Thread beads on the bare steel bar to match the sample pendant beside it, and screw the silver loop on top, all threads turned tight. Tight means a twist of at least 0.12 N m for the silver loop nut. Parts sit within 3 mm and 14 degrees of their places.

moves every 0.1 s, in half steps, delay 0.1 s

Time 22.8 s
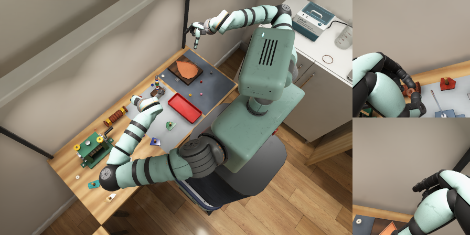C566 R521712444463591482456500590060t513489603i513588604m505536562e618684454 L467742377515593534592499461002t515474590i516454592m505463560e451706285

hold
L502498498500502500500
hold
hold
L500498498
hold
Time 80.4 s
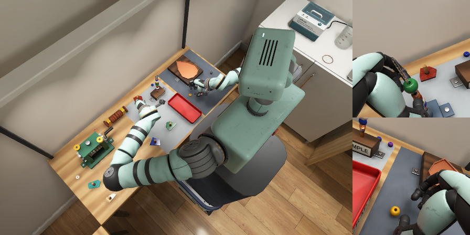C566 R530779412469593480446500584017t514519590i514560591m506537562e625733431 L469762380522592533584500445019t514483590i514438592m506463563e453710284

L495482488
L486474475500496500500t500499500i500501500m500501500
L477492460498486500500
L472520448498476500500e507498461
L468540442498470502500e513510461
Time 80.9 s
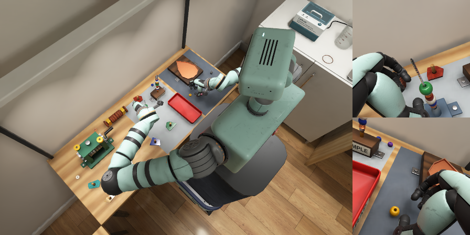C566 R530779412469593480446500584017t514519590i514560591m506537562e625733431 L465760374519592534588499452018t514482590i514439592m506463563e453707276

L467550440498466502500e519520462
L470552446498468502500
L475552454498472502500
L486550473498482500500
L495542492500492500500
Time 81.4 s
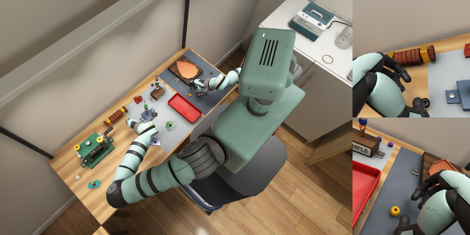C566 R530779412469593480446500584017t514519590i514560591m506537562e625733431 L456774359509593537598500478018t514482590i514439592m506464563e458714269

L500524500
hold
hold
hold
L500508506
L499522512500498500500
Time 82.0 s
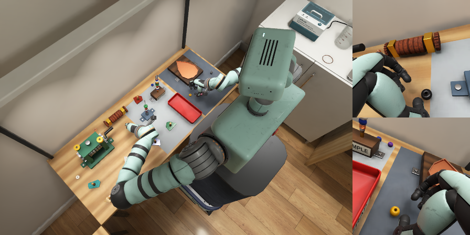C566 R530779412469593480446500584017t514519590i514560591m506537562e625733431 L456779359508593537598500480018t514482590i514439592m506464563e460717270

L501526512e503518518
L503526510e501516518
L503520508
L502512506
L502504502
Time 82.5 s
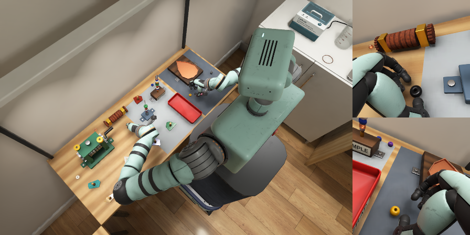C566 R530779412469593480446500584017t514519590i514560591m506537562e625733431 L456787363508593537598500481018t514482590i514439592m506464563e460721274

L502500500
hold
Lt500496500i500505500
hold
Li500505500
Lt501498500i501505500
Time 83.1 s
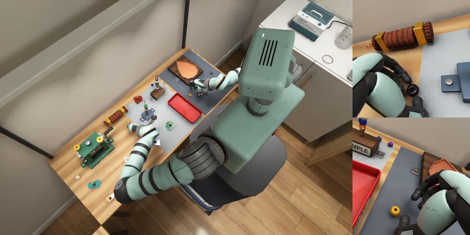C566 R530779412469593480446500584017t514519590i514560591m506537562e625733431 L456787363508593537598500481013t514479590i514443592m506464563e461721274

Lt501498500i501505500
Lt500498500i500505500
Lt500497500i501505500
Lt500497500i501505500
Lt500500499i500501499
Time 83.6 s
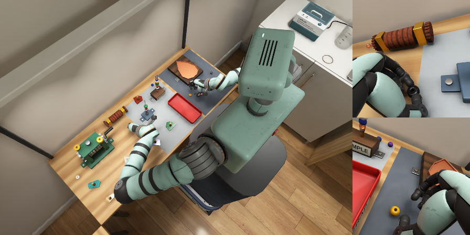C566 R530779412469593480446500584017t514519590i514560591m506537562e625733431 L456787363508593537598500481006t515476591i515450592m506464563e461721274

Lm500500498
hold
Lt500498499i500502499m500500498
Lt500498500m500500498
hold
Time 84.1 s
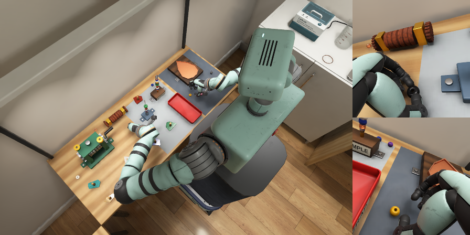C566 R530779412469593480446500584017t514519590i514560591m506537562e625733431 L456787363508593537598500481006t515476590i515450591m506464560e461721274

hold
L502476500
L504454502500502500500
L509432507500506500500
L515414513500508500500e478462504
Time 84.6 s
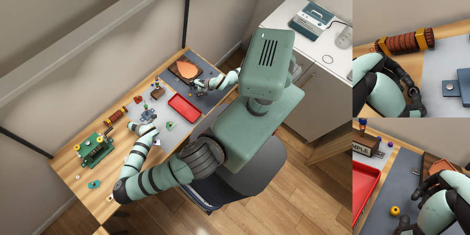C566 R530779412469593480446500584017t514519590i514560591m506537562e625733431 L456781363508593537598500479006t515475591i515450591m506464559e459718273

L519406519500510500500e475456510
L522402522500514502500e475458516
L524402522500514500500e477458518
L524404522500514500500e478458522
L524406524500514500500e478456526
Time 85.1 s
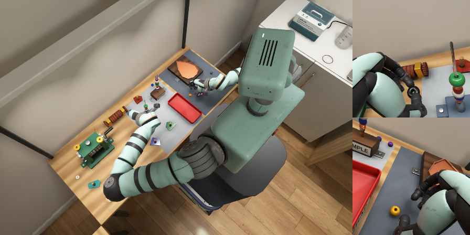C566 R530779412469593480446500584017t514519590i514560591m506537562e625733431 L462755369512593536595500469006t515475591i515450591m506464559e452706277

L522416524500514500500
L522452528
L520490529500504500500
L511504519
hold
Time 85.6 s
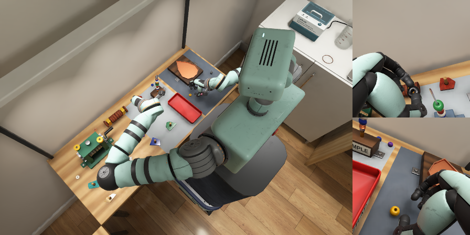C566 R530779412469593480446500584017t514519590i514560591m506537562e625733431 L467742376514593534592501461006t515475591i515450591m506464559e450703285

hold
hold
hold
L505498508
L509498517
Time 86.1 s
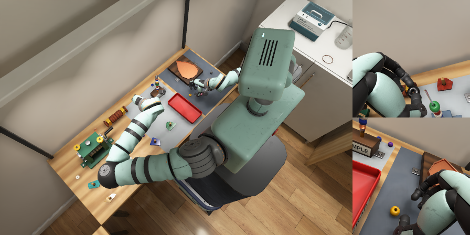C566 R530779412469593480446500584017t514519590i514560591m506537562e625733431 L467742377514593535592501461006t515475591i515450591m506464559e450704286

L509498515
L505500510
L502504504
L502506500
L502506498
